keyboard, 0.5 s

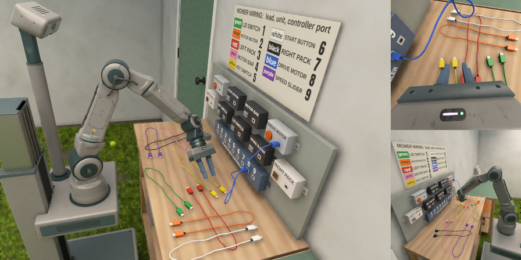R 105 656 823, 39 74 -55, -80 -2 -60, 30. Base. Camera 1562, 4 48 88, 100 -7 0

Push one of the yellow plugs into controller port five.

> d13 f18 s13 e1
